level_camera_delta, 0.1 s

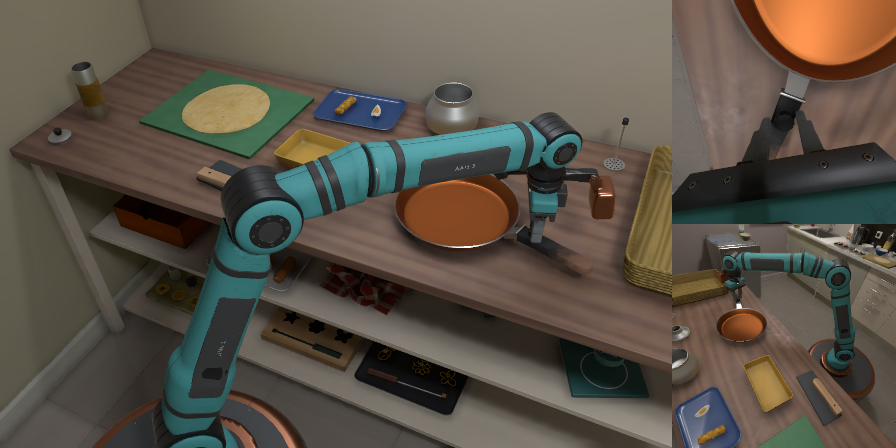R 346 958 1004, 0 100 0, 17 0 98, 34. Camera 1034, -5 67 74, 100 7 0

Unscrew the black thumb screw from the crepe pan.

R501500501500569500500
